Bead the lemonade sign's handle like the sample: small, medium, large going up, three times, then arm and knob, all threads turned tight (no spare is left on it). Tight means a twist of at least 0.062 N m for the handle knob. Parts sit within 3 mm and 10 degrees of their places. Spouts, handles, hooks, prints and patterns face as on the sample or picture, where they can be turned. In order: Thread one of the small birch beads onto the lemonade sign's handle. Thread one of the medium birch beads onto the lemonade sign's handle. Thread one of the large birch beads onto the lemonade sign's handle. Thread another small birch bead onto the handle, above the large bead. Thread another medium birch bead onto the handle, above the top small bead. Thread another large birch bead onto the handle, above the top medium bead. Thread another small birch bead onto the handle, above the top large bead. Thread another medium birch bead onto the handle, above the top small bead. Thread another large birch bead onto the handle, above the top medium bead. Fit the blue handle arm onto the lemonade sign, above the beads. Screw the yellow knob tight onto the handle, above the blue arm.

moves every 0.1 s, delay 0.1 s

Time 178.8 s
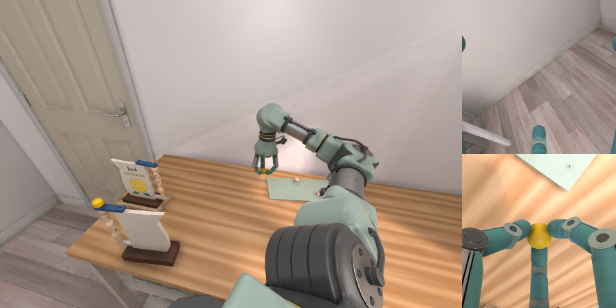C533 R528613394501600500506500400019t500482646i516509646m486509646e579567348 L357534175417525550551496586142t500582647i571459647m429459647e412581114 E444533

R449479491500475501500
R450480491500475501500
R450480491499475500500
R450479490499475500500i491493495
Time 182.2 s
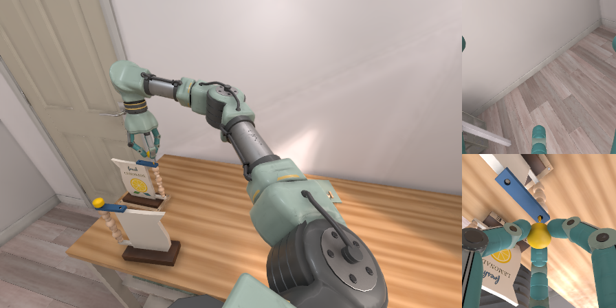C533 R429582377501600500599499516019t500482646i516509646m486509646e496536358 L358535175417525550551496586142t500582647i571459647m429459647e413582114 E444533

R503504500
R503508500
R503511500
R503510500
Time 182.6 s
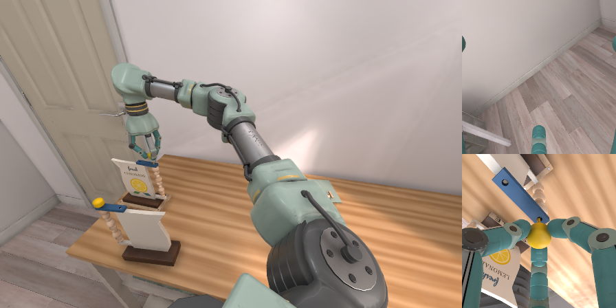C533 R429584377501600500599499516019t500482646i516509646m486509646e496537359 L358535175417525550551496586142t500582647i571459647m429459647e413582114 E444533

R502508500
R502506500
R501505499
R502505500
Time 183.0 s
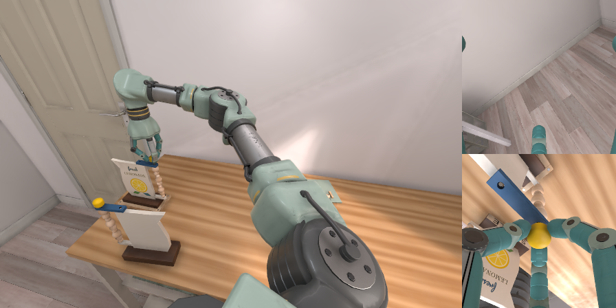C533 R429587377501600500599499516019t500482646i516509646m486509646e497539359 L358535175417525550551496586142t500582647i571459647m429459647e413582114 E444533

R501505500
R502505500
hold
R502502500
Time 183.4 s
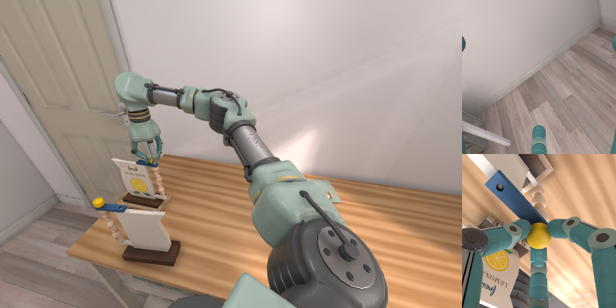C533 R429589377500600500599500516019t500482646i516509646m485508646e497540360 L358535175417525550551496586142t500582647i571459647m429459647e413582114 E444533

hold
hold
R502501501500523500500i492493496m507495497
R502501500500546500500t500508496i493494496m506496497
R502501500501564500500t500507497
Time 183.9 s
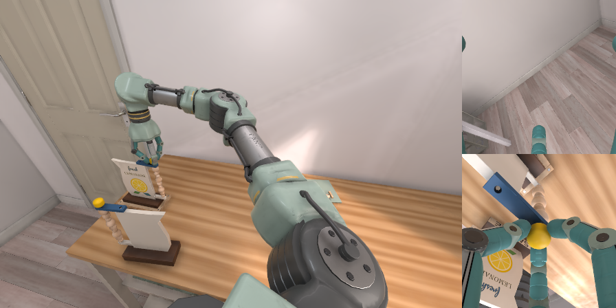C533 R429589377500600500600500496019t500482646i516509646m485508646e497539360 L358535175417525550551496586142t500582647i571459647m429459647e413582114 E444533

R502501500501569500500i494495497m505497498
R502501501500571500500e498484495
R502501501500572500500t500507497m504498498
R502501501500572500500i495495497
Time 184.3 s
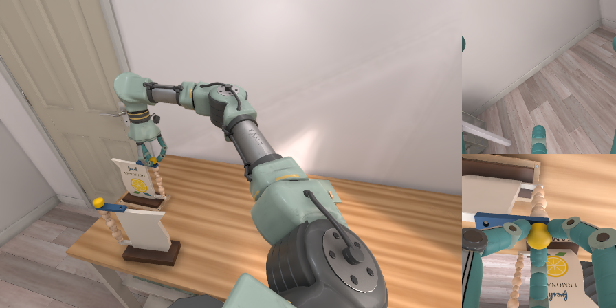C533 R429589377500600500567500426019t500482646i516509646m485508646e497534358 L358535175417525550551496586142t500582647i571459647m429459647e413582114 E444533

R502501501500572500500t500506497
R502501501500572500500
R503501501500572500500e497491496
R503501500501572500500i495495498e498496498
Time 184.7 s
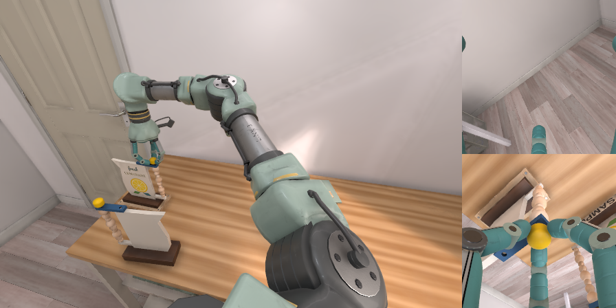C533 R429589377500600500503500400020t500482646i516509646m485509646e497530357 L358535175417525550551496586142t500582647i571459647m429459647e413582114 E444533

R503501500501572500500e498501500
R502501500500572500500e498503500
R502501500500572500500e497503500
R502501500500572500500e496503500
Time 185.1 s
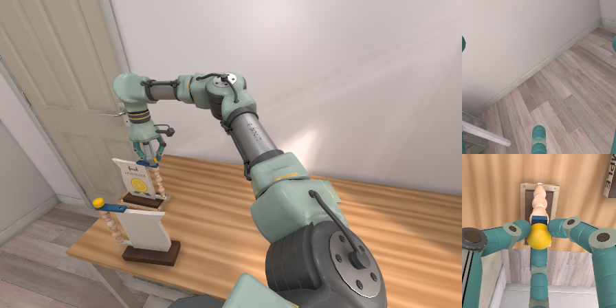C533 R429589377500600501429501429020t500482646i516509646m485509646e497529357 L358535175417525550551496586142t500582647i571459647m429459647e413582114 E444533

R502501500500572500500
R502501500500572500500e498501499
R502500500500572501500e498501500
R502500500500572501500i493495497e498503501
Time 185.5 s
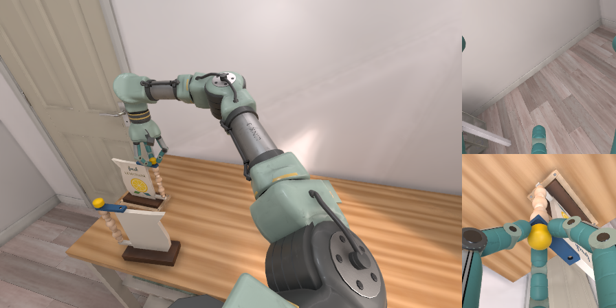C533 R429589377500600500401500513020t500483646i517509646m485509646e497529356 L358535175417525550551496586142t500582647i571459647m429459647e413582114 E444533

R502500500500572500500e498503500
R502500500500572500500e497501499
R502501500500572500500e497502500
R502500500501572500500e497502500
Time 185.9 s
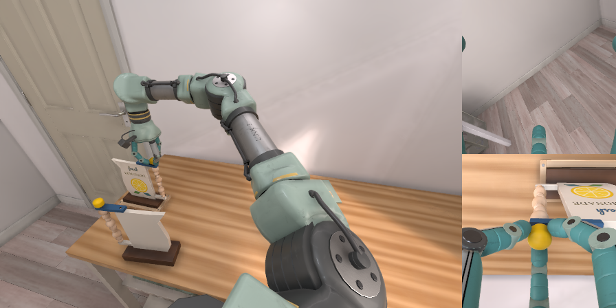C533 R429589377500600500442500582020t500483646i517509646m485509646e497529356 L358535175417525550551496586142t500582647i571459647m429459647e413582114 E444533

R502500500501572500500e498502500
R502500500500571500500e497502500
R501500500500571501500e498502500
R501500501500571501500
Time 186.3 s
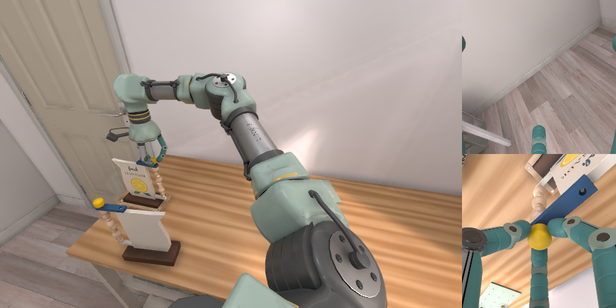C533 R429589377501600500510500600020t500483646i517509646m485509646e497529357 L358535175417525550551496586142t500582647i571459647m429459647e413582114 E444533

R502500501501568500500
R502500501500549500500
R502500501500527500500
Rt501505498i493496496
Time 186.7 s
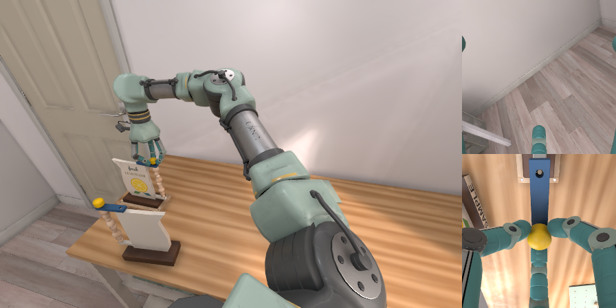C533 R429589377500600500573500569020t500483646i516509646m485509646e497526356 L358535175417525550551496586142t500582647i571459647m429459647e413582114 E444533

hold
hold
hold
R502499500501498500500t500502499i497498499m502499499
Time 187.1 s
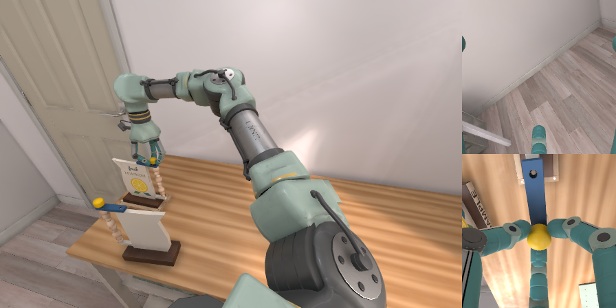C533 R429589377500600500574500567020t500482646i516509646m485508646e497526355 L358535175417525550551496586142t500582647i571459647m429459647e413582114 E444533

R502499500501493500500t500501500i500500501m501500500
R502499501500475500500t500499500i501501500m499501500
R501499501500455500500t500498500i501501500m498501500
R501499501499440500500
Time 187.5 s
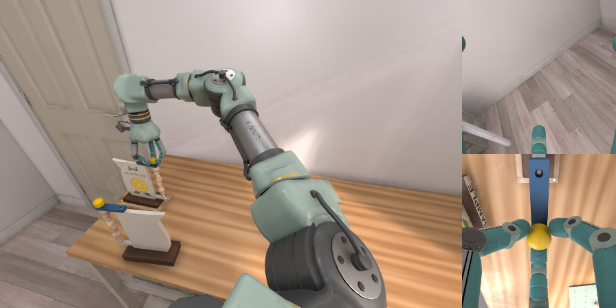C533 R429589377500600500563499577022t500481646i517510646m484509646e497527356 L358535175417525550551496586142t500582647i571459647m429459647e413582114 E444533

R501499500500434500500i501500500
R502499500500433500500
R502498500500432500500
R502498500500432500500
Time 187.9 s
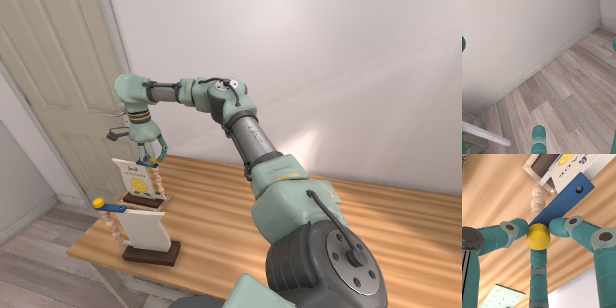C533 R429589377500600501494499600025t500479646i518510646m483509646e497532358 L358535175417525550551496586142t500582647i571459647m429459647e413582114 E444533

R501499500499432500500m499501500
R501499500499432500500
R501499500500432499500
R501499500500432500500
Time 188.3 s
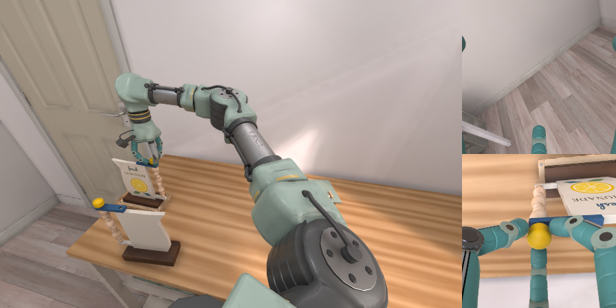C533 R429589377500600500426500567025t500480646i518510646m482510646e497537359 L358535175417525550551496586142t500582647i571459647m429459647e413582114 E444533

R502499499500432500500
R502499499500432500500t500499500
R502499500500432500500
R501499500500433500500i500501500
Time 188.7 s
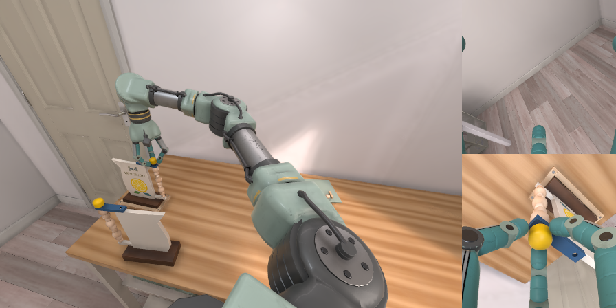C533 R429589377500600500400500495026t500479646i518510646m482510646e497543360 L358535175417525550551496586142t500582647i571459647m429459647e413582114 E444533

R501499500500433500500
R501499500500432500500
R501499500500432499500
R501499500500432499500
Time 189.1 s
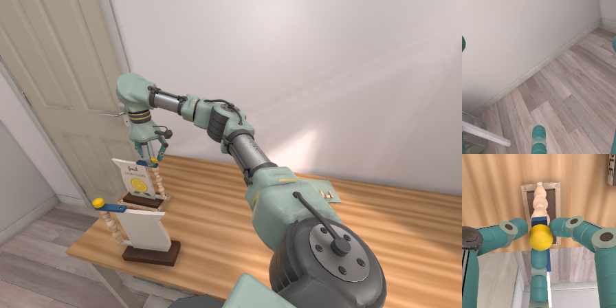C533 R429589377500600500432500427026t500479646i518511646m482510646e496548361 L358535175417525550551496586142t500582647i571459647m429459647e413582114 E444533

R501499499500432500500i501500500m499501500
R501499499500432500500e493511499
R502499499500432500500e496508499
R502498500500432500500e497503499
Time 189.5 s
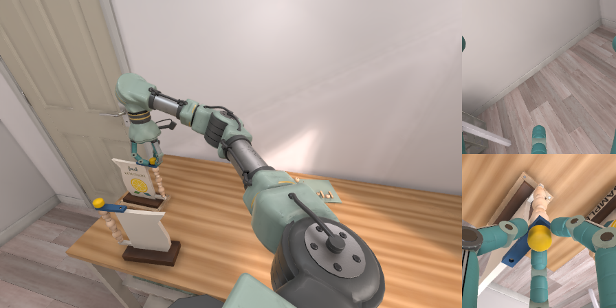C533 R429590377500600500513500401028t500479646i519511646m481511646e494553360 L358535175417525550551496586142t500582647i571459647m429459647e413582114 E444533

R502499500500432500500e499501499
R501499500500432500500e499500499
R501499500500432500500e498501499
R501499500500432500500e497502499
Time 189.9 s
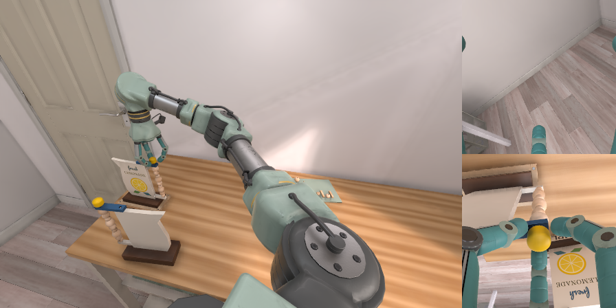C533 R429589377500600501579500438028t500479646i519511646m481511646e494552360 L358534175417525550551496586142t500582647i571459647m429459647e413581113 E444533

R502499500500432500500e497500500
R502499500500432499500
R502498500500436499500
R501499499500454500500
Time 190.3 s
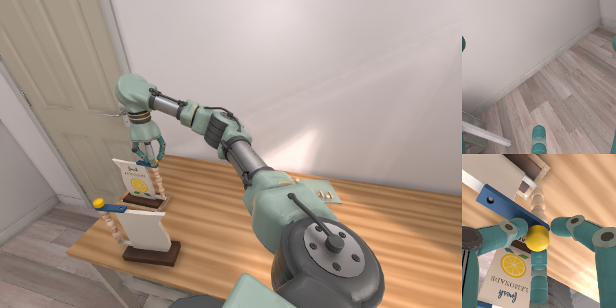C533 R429590377500600501600500501028t500479646i519511646m481511646e494553360 L358535175417525550551496586142t500582647i571459647m429459647e413582114 E444533

R501499499499475500500
hold
hold
hold
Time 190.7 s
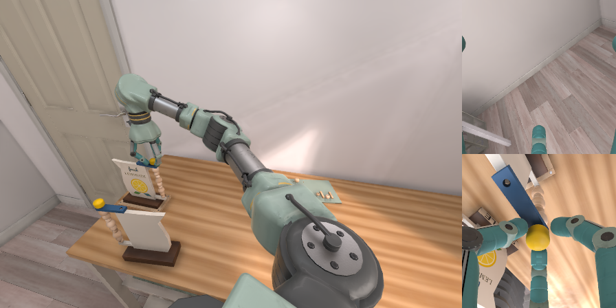C533 R429590377500600500595500532028t500479646i519511646m481511646e493556360 L358535175417525550551496586142t500582647i571459647m429459647e413582114 E444533

hold
Rt500503500i496498500m503498500
hold
Rt500503500m503498500
Rt500498500i496498500m504498500
Ri496498500m504498500
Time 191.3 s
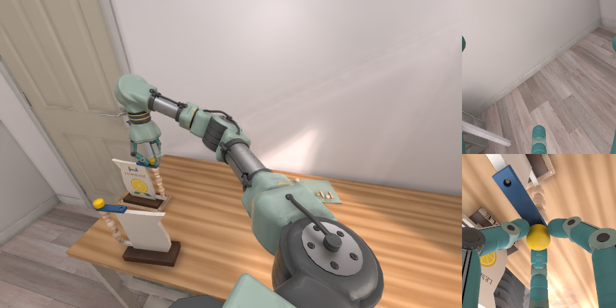C533 R429590377500600500595500532022t500480646i516509647m483510646e493556360 L358535175417525550551496586142t500582647i571459647m429459647e413582114 E444533

Rt500501500i498499499m501499499
Rt500504499i496498498m503498498
R501499500
Rm504498498
hold
R502499500500511500500
R502499500501531500500
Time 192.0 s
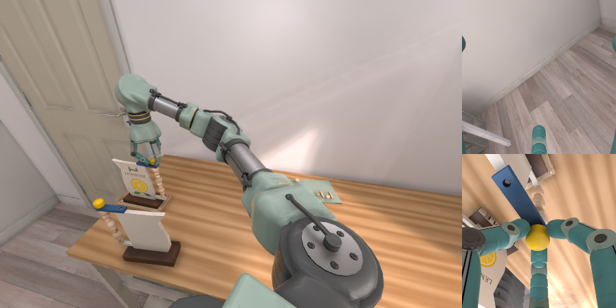C533 R429590377501600500595500530020t500481646i515509647m484509646e493555360 L358535175417525550551496586142t500582647i571459647m429459647e413582114 E444533

R502499500501550500500
R501499500501561501500
R501498500500565501500
R501499500500567501500
